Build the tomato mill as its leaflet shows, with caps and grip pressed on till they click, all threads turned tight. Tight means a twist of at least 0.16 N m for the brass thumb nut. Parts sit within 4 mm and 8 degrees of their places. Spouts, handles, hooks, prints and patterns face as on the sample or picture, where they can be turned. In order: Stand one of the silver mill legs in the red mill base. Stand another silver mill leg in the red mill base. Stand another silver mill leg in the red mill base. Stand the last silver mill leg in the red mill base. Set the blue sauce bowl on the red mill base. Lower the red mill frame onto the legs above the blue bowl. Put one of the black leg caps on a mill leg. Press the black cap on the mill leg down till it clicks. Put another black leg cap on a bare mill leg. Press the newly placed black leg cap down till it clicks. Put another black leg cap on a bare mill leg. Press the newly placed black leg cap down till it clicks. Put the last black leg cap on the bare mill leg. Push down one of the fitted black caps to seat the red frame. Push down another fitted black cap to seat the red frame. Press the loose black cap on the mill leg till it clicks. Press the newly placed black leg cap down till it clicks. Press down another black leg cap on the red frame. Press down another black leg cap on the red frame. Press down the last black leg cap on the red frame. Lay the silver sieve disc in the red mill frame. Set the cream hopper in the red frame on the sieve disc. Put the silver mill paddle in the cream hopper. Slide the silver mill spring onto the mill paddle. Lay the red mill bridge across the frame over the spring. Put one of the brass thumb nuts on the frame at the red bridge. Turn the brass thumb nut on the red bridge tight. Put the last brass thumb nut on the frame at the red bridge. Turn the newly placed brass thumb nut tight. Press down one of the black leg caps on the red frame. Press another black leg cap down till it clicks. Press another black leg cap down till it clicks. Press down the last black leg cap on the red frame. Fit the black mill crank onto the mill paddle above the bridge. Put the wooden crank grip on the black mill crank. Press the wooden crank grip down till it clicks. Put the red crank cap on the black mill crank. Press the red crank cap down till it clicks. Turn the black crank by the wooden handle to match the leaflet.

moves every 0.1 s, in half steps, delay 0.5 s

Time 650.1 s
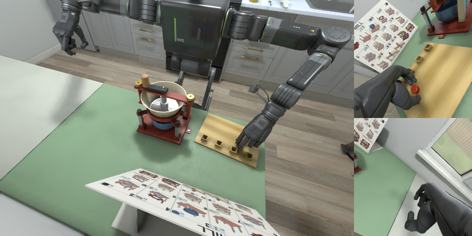C550 R402583402500600500467500406020t517523606i517572608m506544574r490540566l478539559e387562496 L571635335500600500575500566033t515477624i524429625m506429625r490460566l479461560e644565401

Lt500492499i500507500m500505500
Lt500490499i500507500m500505500
Lt500495499i500506500m500500499
Lt500493498i499502499m500502499
Lt501489497i499503498m500504498r500500499l500499499
